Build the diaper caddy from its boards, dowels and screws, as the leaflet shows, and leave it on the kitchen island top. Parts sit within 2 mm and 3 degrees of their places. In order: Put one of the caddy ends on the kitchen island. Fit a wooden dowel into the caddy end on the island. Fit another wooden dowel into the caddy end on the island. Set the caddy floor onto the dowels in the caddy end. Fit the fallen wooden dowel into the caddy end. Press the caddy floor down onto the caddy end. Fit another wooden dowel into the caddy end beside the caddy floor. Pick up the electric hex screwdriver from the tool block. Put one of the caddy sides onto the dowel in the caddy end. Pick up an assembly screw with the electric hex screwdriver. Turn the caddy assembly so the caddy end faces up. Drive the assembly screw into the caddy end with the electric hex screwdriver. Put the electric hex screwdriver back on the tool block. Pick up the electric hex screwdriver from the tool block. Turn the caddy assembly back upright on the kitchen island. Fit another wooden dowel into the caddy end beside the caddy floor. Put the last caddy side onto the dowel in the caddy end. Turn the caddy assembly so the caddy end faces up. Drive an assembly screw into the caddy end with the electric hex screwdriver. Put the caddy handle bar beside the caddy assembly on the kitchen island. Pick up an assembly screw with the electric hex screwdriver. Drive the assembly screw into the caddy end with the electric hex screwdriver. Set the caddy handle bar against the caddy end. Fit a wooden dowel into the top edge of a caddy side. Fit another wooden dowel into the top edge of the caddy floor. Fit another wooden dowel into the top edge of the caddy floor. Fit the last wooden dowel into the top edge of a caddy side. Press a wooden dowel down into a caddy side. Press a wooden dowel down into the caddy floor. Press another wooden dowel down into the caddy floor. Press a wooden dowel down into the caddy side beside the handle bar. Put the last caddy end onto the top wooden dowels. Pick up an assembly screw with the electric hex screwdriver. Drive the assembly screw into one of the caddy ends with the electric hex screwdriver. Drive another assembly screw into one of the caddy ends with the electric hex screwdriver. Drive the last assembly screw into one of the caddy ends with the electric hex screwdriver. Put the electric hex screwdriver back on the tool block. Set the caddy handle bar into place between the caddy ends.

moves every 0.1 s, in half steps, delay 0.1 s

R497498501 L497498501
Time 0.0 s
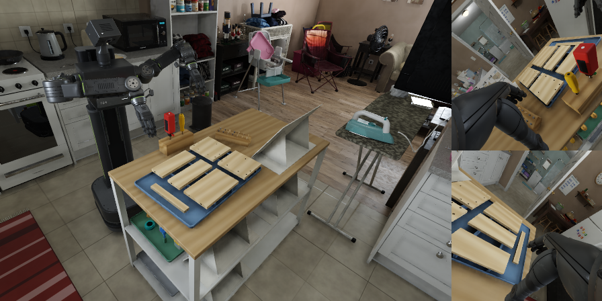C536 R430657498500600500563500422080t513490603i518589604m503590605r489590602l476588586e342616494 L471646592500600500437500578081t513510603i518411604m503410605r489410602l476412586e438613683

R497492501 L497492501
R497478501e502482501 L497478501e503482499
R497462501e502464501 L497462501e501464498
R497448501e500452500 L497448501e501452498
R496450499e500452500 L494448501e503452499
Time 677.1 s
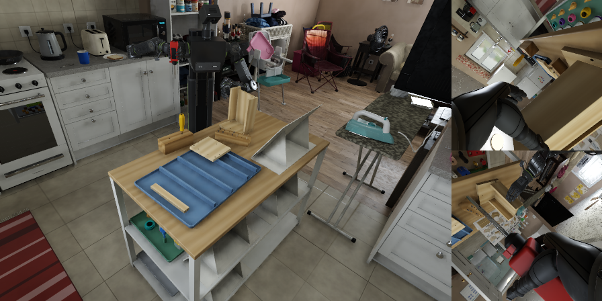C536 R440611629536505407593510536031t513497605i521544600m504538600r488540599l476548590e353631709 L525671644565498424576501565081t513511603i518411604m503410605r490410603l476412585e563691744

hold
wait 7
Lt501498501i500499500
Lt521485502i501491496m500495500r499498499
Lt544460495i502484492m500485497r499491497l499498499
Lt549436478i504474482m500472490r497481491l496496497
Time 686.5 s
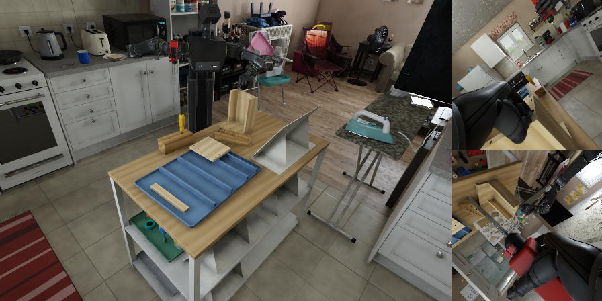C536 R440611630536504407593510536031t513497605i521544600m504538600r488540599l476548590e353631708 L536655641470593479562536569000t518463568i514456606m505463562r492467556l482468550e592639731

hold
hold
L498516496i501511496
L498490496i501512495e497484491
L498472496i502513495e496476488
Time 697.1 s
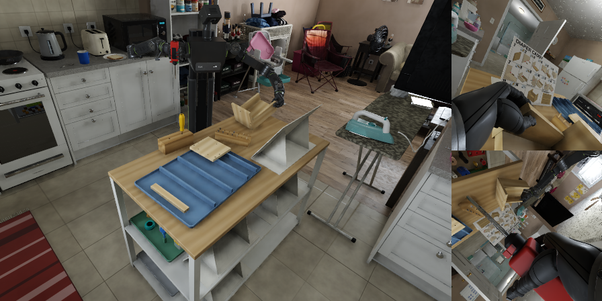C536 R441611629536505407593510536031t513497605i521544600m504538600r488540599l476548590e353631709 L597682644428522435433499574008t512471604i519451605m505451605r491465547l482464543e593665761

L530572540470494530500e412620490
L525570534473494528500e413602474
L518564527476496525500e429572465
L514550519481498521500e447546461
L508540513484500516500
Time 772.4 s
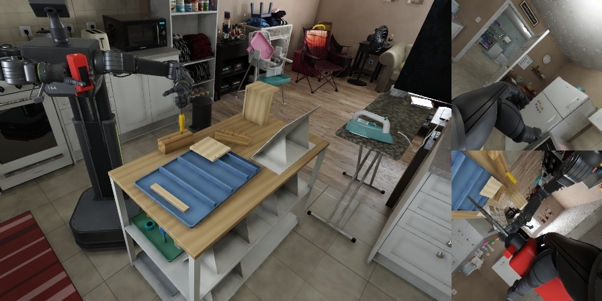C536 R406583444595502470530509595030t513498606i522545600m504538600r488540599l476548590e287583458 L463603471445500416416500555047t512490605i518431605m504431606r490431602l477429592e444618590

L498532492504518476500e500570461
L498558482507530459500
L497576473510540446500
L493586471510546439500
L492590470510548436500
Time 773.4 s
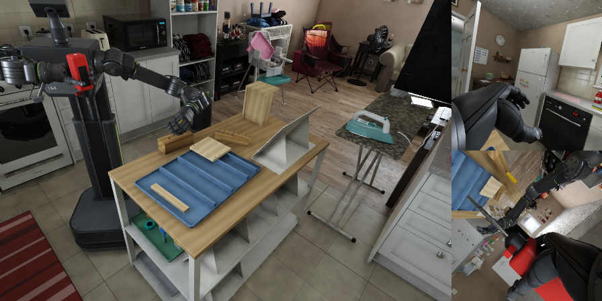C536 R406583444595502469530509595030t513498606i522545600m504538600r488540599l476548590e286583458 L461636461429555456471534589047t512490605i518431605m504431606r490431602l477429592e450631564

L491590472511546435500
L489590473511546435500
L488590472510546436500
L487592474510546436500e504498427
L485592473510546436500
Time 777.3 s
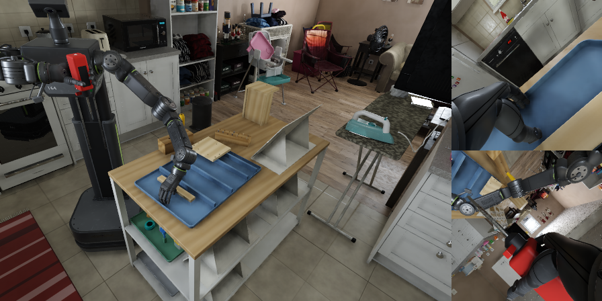C536 R406583444595502470530509595030t513498606i522545600m504538600r488540599l476548590e287583458 L459711449500600499562500578047t512490605i518431605m504431606r490431602l477429592e441644527

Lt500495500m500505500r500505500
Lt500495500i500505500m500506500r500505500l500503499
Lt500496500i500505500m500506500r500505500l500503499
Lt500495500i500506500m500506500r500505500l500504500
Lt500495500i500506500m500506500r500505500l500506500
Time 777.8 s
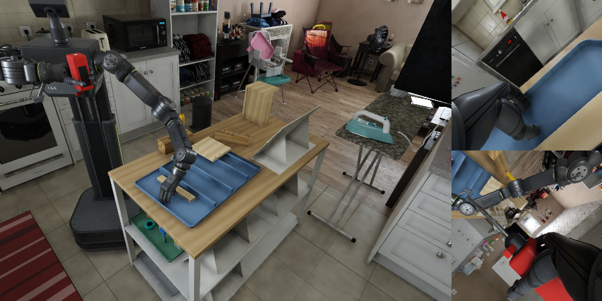C536 R406583444595502470530509595030t513498606i522545600m504538600r488540599l476548590e287583458 L459711449500600499562500578032t513484605i518439606m504440606r490439602l477434591e441644527

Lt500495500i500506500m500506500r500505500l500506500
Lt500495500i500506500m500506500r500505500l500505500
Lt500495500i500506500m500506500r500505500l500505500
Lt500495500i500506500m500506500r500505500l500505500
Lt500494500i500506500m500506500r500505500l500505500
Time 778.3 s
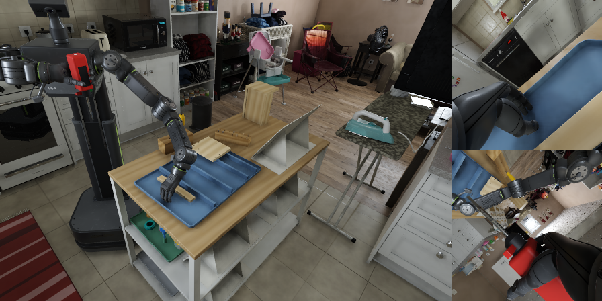C536 R406583444595502470530509595030t513498606i522545600m504538600r488540599l476548590e287583458 L459711449500600499562500578016t513477605i518448606m504449606r490446602l477442592e441644527

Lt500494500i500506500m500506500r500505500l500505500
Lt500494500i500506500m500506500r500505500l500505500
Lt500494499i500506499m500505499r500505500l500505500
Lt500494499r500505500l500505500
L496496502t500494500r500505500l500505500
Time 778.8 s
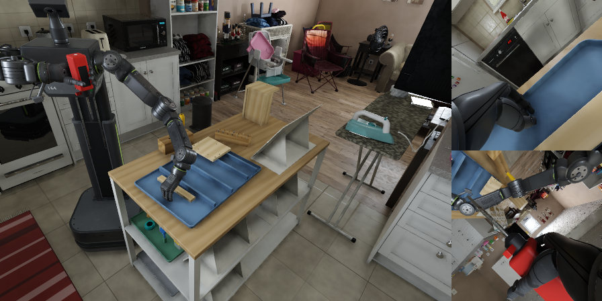C536 R406583444595502470530509595030t513498606i522545600m504538600r488540599l476548590e287583458 L459711449500600499562500578000t513468605i518457605m504457605r490454602l477450592e441644527

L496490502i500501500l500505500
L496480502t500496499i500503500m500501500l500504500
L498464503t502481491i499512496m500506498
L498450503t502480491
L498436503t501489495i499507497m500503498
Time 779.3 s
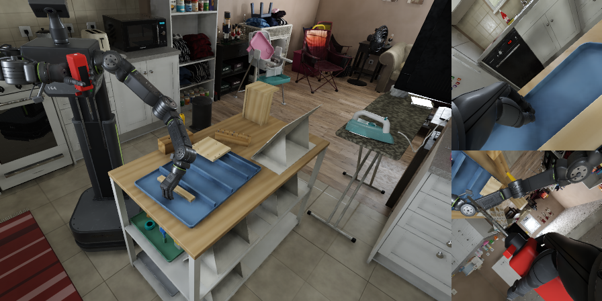C536 R406583444595502470530509595030t513498606i522545600m504538600r488540599l476548590e287583458 L459707449500600500562500578000t512463604i519458605m503459605r490458602l477456592e443643530

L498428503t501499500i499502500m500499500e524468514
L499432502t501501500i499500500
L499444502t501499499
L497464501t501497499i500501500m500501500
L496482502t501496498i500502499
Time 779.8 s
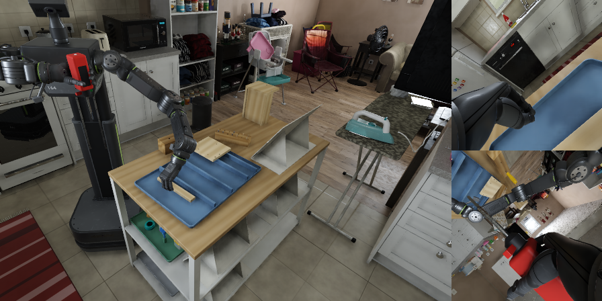C536 R406583444595502470530509595030t513498606i522545600m504538600r488540599l476548590e286583458 L459695449501600499562500578000t512465604i518458606m503458605r490458602l477456592e447637533

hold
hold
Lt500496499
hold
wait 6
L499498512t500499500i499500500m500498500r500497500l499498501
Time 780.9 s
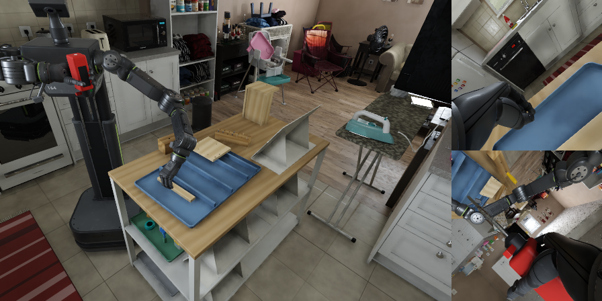C536 R406583444595502470530509595030t513498606i522545600m504538600r488540599l476548590e286583458 L459693449500600499562500578000t512464604i519457605m503459605r490458602l477456592e447637533

L500500522500498500500t500514503i501487503m500489502r499484502l496487503
L502502533t500531502i501470502m498467502r499468501l497474501
L502504543502496501500t500537500i500465499m500465500r500466500l500469497
L504506547t501527498i498474497l502478496
L503510548502496501500m501487497r501488498l501488497
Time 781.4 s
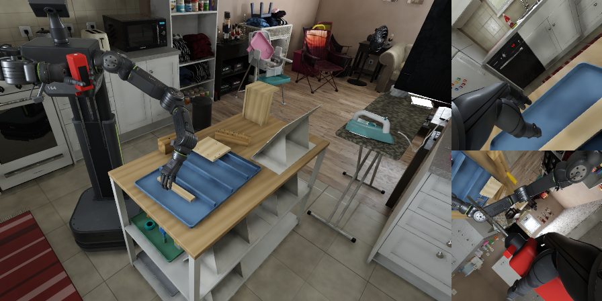C536 R406583444595502470530509595030t513498606i522545600m504538600r488540599l476548590e286583458 L460694455500600500561500579060t512497605i518425607m503425607r489423603l475425592e449636540

L502520540l502495498
L502530528500498500500l502496499
L500534517
L499530509l500497499
L498522503
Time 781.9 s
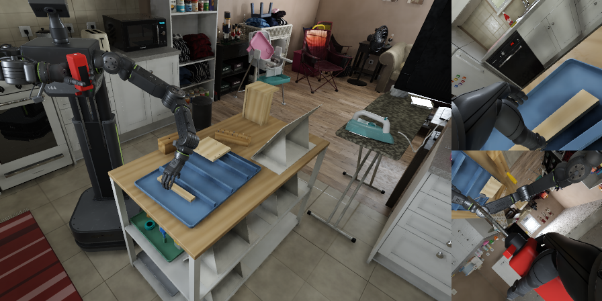C536 R406583444595502470530509595030t513498606i522545600m504538600r488540599l476548590e286583458 L460700460500600500560500580070t513502604i517419605m503420605r490419602l477419589e449637544

L496516502
hold
hold
hold
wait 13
L498506503
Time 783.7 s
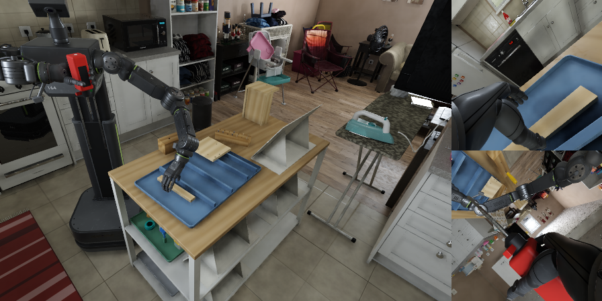C536 R406583444595502470530509595030t513498606i522545600m504538600r488540599l476548590e286583458 L460703460500600500560500580070t513502604i517419605m503420605r490419602l477418589e448638543

L498514503
L497524501
L497530501
L496530499
L496526502
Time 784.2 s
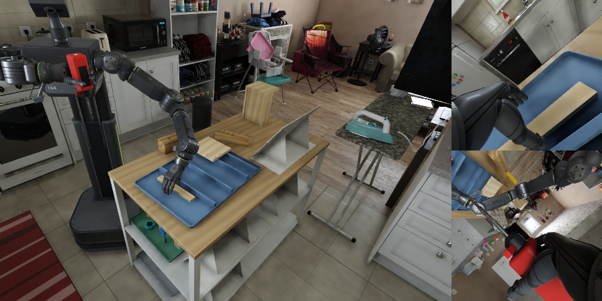C536 R406583444595502470530509595030t513498606i522545600m504538600r488540599l476548590e286583458 L460708460499600500560500580070t513502604i517419605m503420605r490419602l477418589e446641541

L496518502499500497500
L498510503
hold
hold
hold
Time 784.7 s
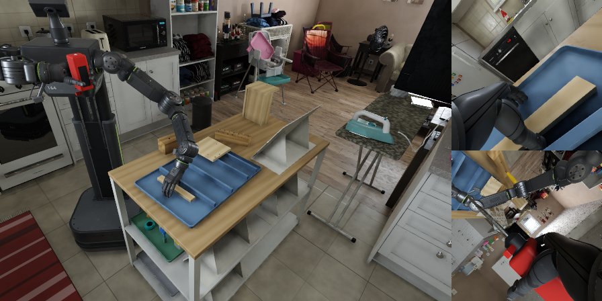C536 R406583444595502470530509595030t513498606i522545600m504538600r488540599l476548590e286583458 L460711460501600500560500580070t513502604i517419605m503420605r490419602l477418589e446642540

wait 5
Lt500496500i500502500m500503500r500502500l500502501
Lt500494500i500505500m500505500r500505500l500504502
Lt500494500m500505500
Lt500494500i500505500m500505500r500505500l500504502
Lt500494500i500505500m500505500r500505500l500505501
Lt500494500i500505500m500505500r500505500
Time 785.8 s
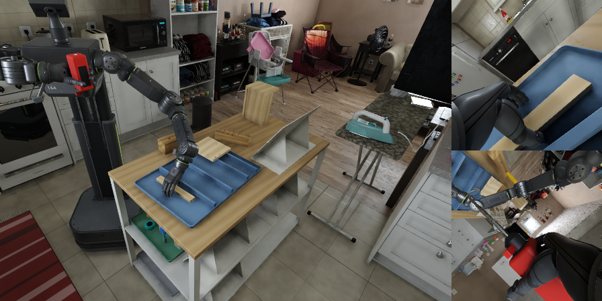C536 R406583444595502470530509595030t513498606i522545600m504538600r488540599l476548590e286583458 L460711460501600500560500580056t513494604i517426605m503426605r490425602l477424591e446642540

Lt500495500i500505500m500505500r500505500l500506500
Lt500495500i500505500m500505500r500505500l500505500
Lt500495500i500505500m500505500r500505500l500506500
Li500505500m500505500r500505500l500506500
Lt500496500i500505500m500505500r500505500l500506500
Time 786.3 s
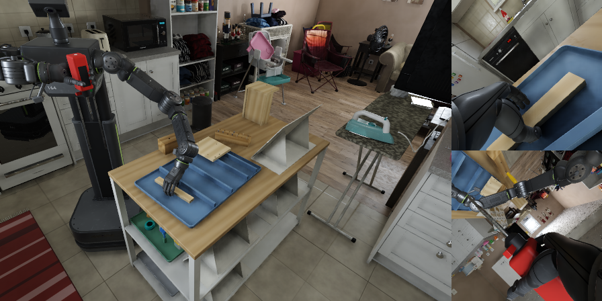C536 R406583444595502470530509595030t513498606i522545600m504538600r488540599l476548590e286583458 L460711460501600500560500580042t513488604i517433605m503434605r490433602l477433592e446642540

Lt500496500i500505500m500505500r500505500l500506500
Lt500496500i500505500m500505500r500505500l500506500
Lt500496500i500505500m500505500r500505500l500505500
Lt500496500i500505500m500505500r500505500l500505500
Lt500496500i500505500m500505500r500505500l500505500
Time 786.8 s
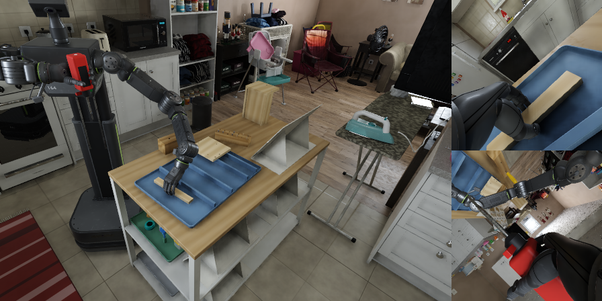C536 R406583444595502470530509595030t513498606i522545600m504538600r488540599l476548590e286583458 L460711460501600500560500580029t513483604i517441605m503441605r490440602l477441592e446642540

Lt500496500i500505500m500505500r500505500l500505500
Lt500494499i500504499m500501499r500505500l500503500
Lt502474492i500512496m501505498l500501500
Lt505459481i500520492m501509496r500506498
Lt506455475i500524490m501512495r500508497
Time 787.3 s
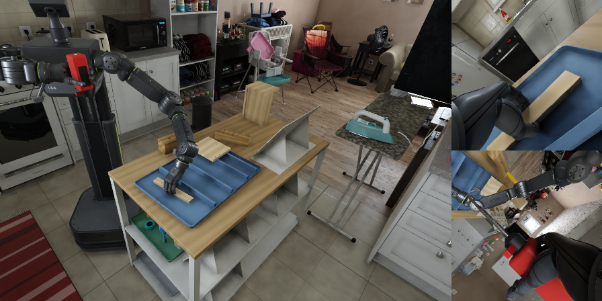C536 R406583444595502470530509595030t513498606i522545600m504538600r488540599l476548590e286583458 L460711460501600500560500580025t514480604i518443605m504443605r489444603l477446592e446642540

Lt505456475i499526489m500514495
L496498502t504456475i496527489l500502500
Lt504455474i491525489r501508497
Li495527488
hold
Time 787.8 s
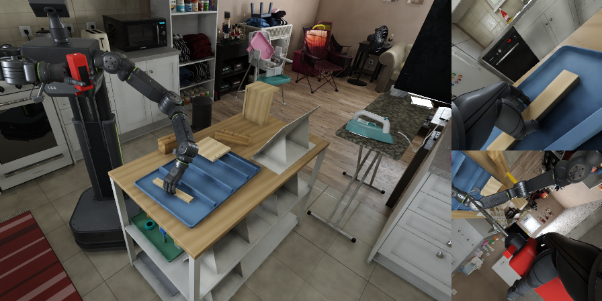C536 R406583444595502470530509595030t513498606i522545600m504538600r488540599l476548590e286583458 L460711460501600500560500580024t514479604i519443605m502444605r489445602l477448592e445642540

L499498502
L499492502
L499482502
L498466503
L498450503
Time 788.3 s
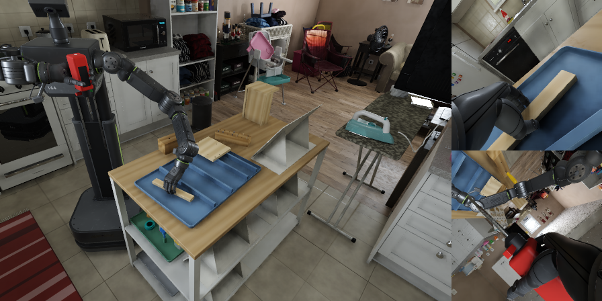C536 R406583444595502470530509595030t513498606i522545600m504538600r488540599l476548590e287583458 L460709460501600500560500580023t515479604i518442605m502444605r489445602l477448592e446641541

L498436503
L496428502
L496432502e521464512
L499442502e517468507
L499462502t503457475m502514494r501506498
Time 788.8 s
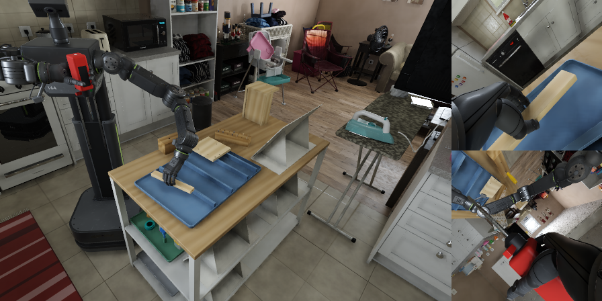C536 R406583444595502470530509595030t513498606i522545600m504538600r488540599l476548590e286583458 L460696460501600500560499580023t515479604i518442605m502444605r489445602l477448592e451634545

hold
L496492502
hold
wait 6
Lt502457475
L493496500497504498500
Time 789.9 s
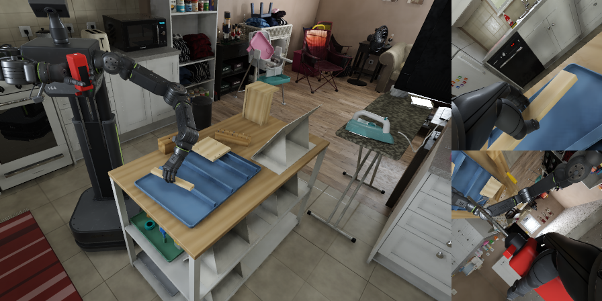C536 R406583444595502470530509595030t513498606i522545600m504538600r488540599l476548590e286583458 L460694460501600500560500580023t514479604i518442605m503444605r489445602l477448592e451633545

L481492489490514493500
L469484478479526485500
L459470464468538476500
L458458459461544465500
L460446455456546458500
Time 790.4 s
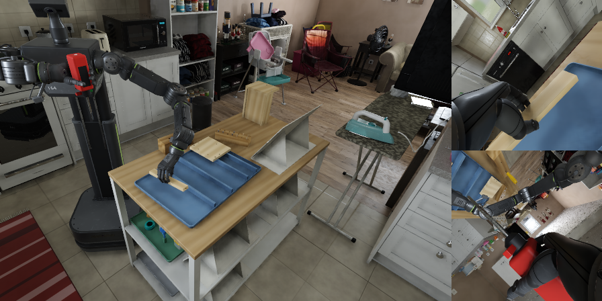C536 R406583444595502470530509595030t513498606i522545600m504538600r488540599l476548590e286583458 L455690454511598483574503567023t514479604i518442605m503444605r489445602l477448592e451633546

L464438458454544454500
L467434460453542453500
L468432466453540453500
L466432472452536450500
L466432479452534450500
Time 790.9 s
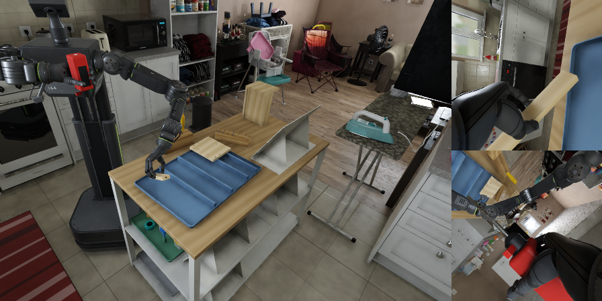C536 R406583444595502470530509595030t513498606i522545600m504538600r488540599l476548590e287583458 L449676444532577445591492541023t514479604i518443605m503444605r489445602l477448592e453630549

L464432485450532449500
L464434492450530449500
L464436499450528446500
L467434506451526444500
L468430514452522443500
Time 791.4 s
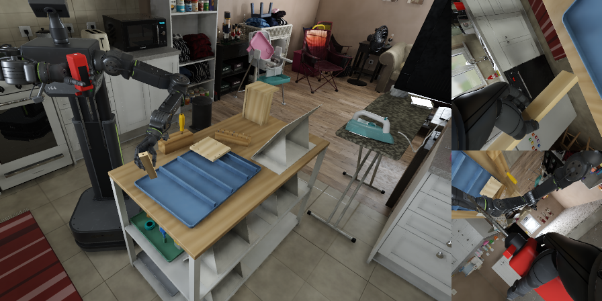C536 R406583444595502470530509595030t513498606i522545600m504538600r488540599l476548590e287583458 L442661441540537416590468529023t514479604i518443605m503444605r489445602l477448592e455623556

L475430519455516445500
L487438523464510453500t502457476
L495454521475504466500
L500472514486500481500
L500488507
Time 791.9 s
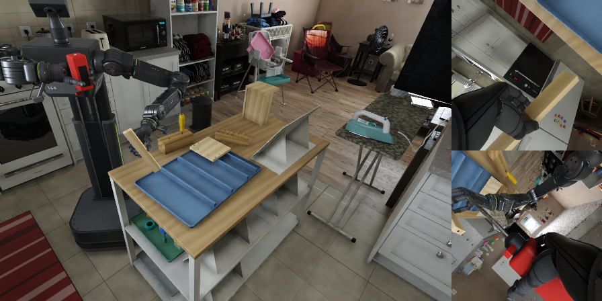C536 R406583444595502470530509595030t513498606i522545600m504538600r488540599l476548590e287583458 L440648444539503408579448532024t513479604i518443605m503444605r489445602l477448592e452626564

hold
hold
hold
R495494504 L498494503
R495482504e504484501 L498482503e499488497
R496466502e504468501 L498468503e499472497
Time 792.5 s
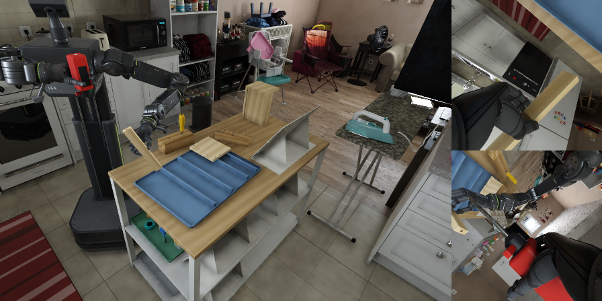C536 R406583444595502470530509595030t513498606i522545600m504538600r488540599l476548590e286582458 L440648444539502408579448533024t513479604i518443605m503444605r489445602l477448592e452627565

R498456503e504456501 L498456503e499458497
R498458503e504458501 L497458505e501458498
R497472505e504474501 L495472504e501470498
Re504488501 L496486502e502486497
R496494502
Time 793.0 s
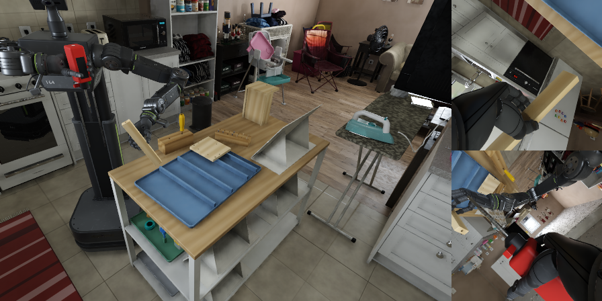C536 R406576444595502470530509595030t513498606i522545600m504538600r488540599l476548590e287575458 L440641445539502408579448533024t513479604i518443605m503444605r489445602l477448592e452620565

hold
hold
hold
hold
B498503501
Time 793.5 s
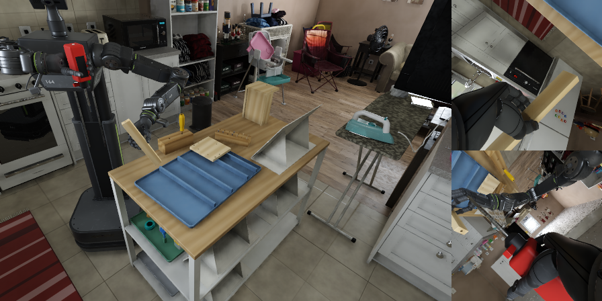C536 R406576444595502470530509595030t513498606i522545600m504538600r488540599l476548590e287575458 L440641444539502408579448533024t513479604i518443605m503444605r489445602l477448592e452620565

B494509503
B489517506
B484525509
B479532512
B474538514
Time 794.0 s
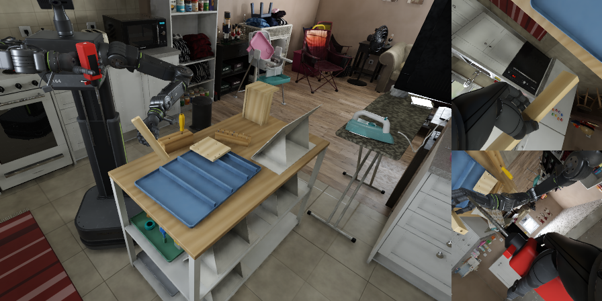C536 R417576453596502472528509596030t513498606i522545600m504538600r488540599l476548590e298575465 L451641455542502409578448535024t513479604i518443605m503444605r489445602l477448592e460620576

B470544516
B467549517
B465553519
Lt502457475i499528487r502506499 B462557521
B460559522
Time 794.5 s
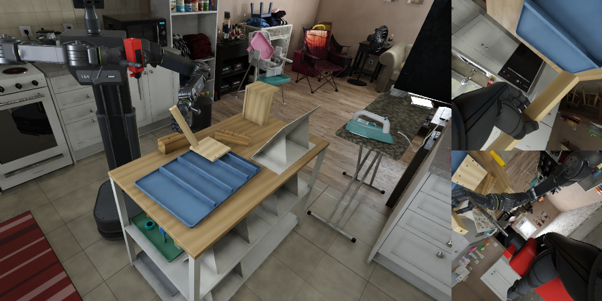C536 R446576481598502478521509597030t513498606i522545600m504538600r488540599l476548590e327575485 L480641485547502412575448540024t513479604i518443605m503444605r489444602l477448592e481620606

B460560522
L497496505 B460560522
Lt505457476i498527488m500516493r501509497 B460560521
B461557521
B463554520
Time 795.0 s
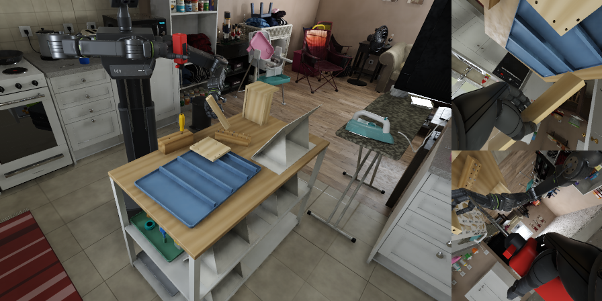C536 R479576518599502486514509599030t513498606i522545600m504538600r488540599l476548590e359575511 L513641524554502416572448545024t509479604i519444605m503443605r491442603l477448592e504620644

Lt508456476r500509497 B466550518
B470546516
B474540515
B477534513
B482527510
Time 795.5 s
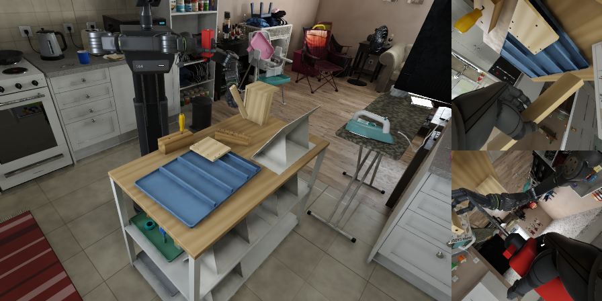C536 R502576546600502492508509599030t513498606i522545600m504538600r488540599l476548590e382576532 L535641554559502419570448550024t511480604i519444605m502443605r490443602l477448592e519620673

B487520507
Lt508456475 B493512504
B497505501
B498505501
B497510503
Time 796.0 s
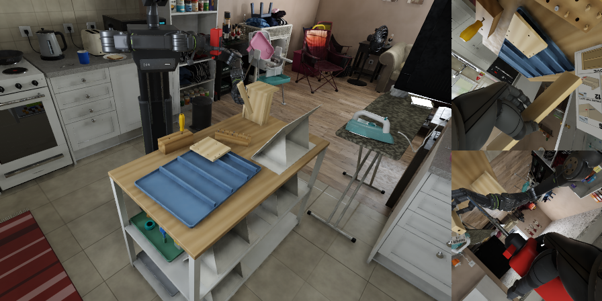C536 R507576552600502493506509599030t513498606i522545600m504538600r488540599l476548590e388576538 L540640561560502420569448551024t513480604i519444605m502444605r491444602l477448592e523620681

B494518506
B491525508
Li498528487r500506498 B489532510
B487538511
B485543513
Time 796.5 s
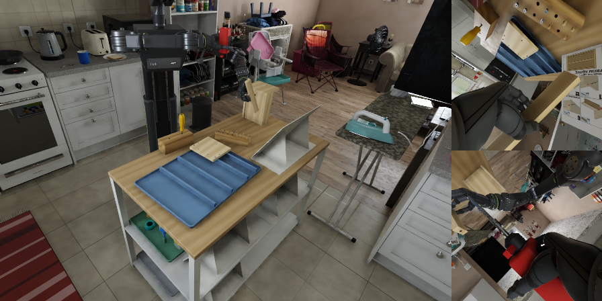C536 R521576566600502496503509599030t513498606i522545600m504538600r488540599l476548590e402575548 L553640576563502422567448553023t514480604i516443605m502445605r490446602l477448592e532620695

Li501527488m502514494 B483548514
B482552516
B480555517
B479558518
B479561519
